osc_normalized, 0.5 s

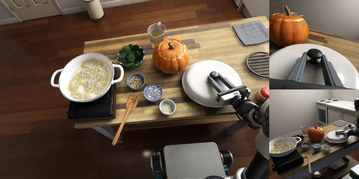R 543 -113 85, 92 22 -32, 23 -97 0, 39. Camera 144 231 819, 46 9 -88, -6 -99 -13

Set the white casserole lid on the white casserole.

[0.002, 0.002, 0.251, 0.004, -0.005, -0.001, 0.53]
